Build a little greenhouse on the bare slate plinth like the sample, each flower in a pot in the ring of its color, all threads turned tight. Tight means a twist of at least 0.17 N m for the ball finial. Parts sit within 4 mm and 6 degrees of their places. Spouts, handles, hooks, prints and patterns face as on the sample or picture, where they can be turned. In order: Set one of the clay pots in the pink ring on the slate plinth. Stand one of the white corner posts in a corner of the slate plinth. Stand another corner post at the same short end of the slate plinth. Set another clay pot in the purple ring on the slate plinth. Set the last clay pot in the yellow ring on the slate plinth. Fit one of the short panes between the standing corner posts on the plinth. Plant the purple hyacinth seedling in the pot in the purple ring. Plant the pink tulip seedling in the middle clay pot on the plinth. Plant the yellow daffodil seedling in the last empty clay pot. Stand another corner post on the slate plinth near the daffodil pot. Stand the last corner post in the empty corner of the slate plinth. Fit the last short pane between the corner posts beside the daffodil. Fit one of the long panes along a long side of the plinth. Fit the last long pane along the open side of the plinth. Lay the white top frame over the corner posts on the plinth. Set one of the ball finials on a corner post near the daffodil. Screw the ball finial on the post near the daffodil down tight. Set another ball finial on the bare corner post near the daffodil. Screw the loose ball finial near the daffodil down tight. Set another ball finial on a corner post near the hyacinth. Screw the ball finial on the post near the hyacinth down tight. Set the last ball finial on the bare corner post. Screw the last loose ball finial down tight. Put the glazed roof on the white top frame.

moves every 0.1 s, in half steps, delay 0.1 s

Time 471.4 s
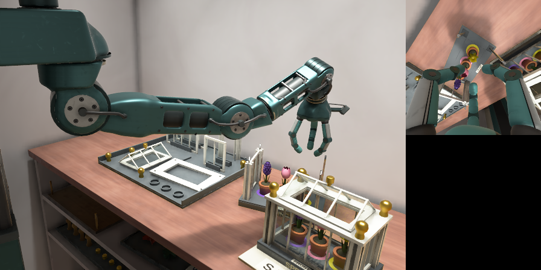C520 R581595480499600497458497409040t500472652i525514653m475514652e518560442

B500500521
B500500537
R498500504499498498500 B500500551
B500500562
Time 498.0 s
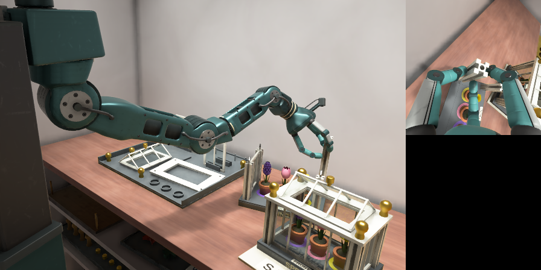C520 R596601488563567461447500415027t500477653i518510652m481511652e498578460

R499574498i500497499m501496499
R499562498i499497499m501496499
R500548500i499497499m501496499
R500532500i499496499m502496499
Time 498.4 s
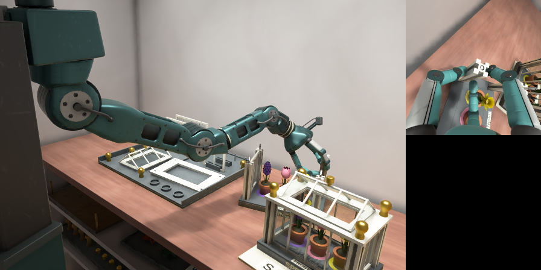C520 R596615488563567461447500415027t500477653i518510652m481511652e496583459

R500522500i499496499m502496499
R500512500i499496499m502496499
Rt500507498i499496500m502496499
Ri499496499m502496498
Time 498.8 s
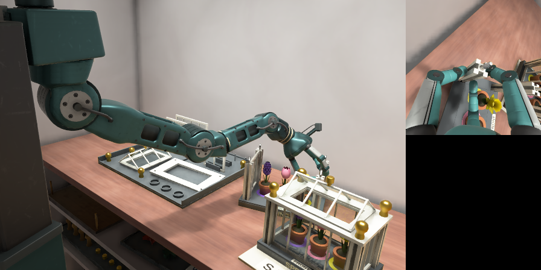C520 R596619488563567461447500415027t500477653i518510652m481511652e496584459

Rt500507497i499496499m502496498
Ri499496499m502495499
Ri499496499m502495499
Rt500507497i499496499m502495499
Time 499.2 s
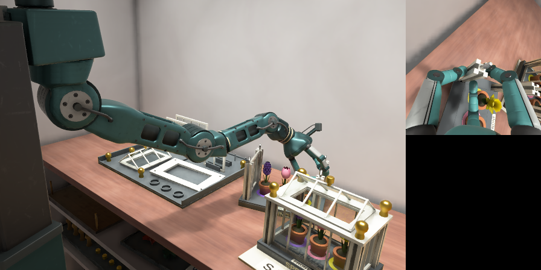C520 R596619488563567461447500415026t500478652i518510652m481511652e496583459

Ri499496498m502495498
Ri499496498m502495498
Rt500504498i499498499m501498499
Rt500500501i500500501m500500501
Rt500499500i501500500m499501500
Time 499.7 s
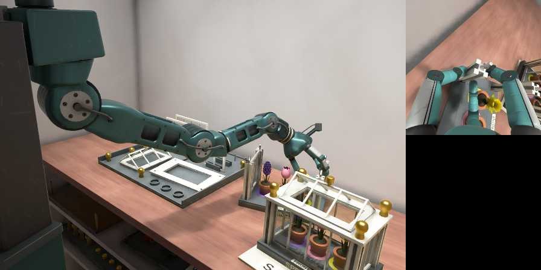C520 R596619488563567461447500415027t500477652i518510651m481511652e496583459

Rt500499500i502501500m498501500
Rt500498499i502501500m498501500
Rt500497499i503502500m497502500
Rt500493500i507504500m494504500
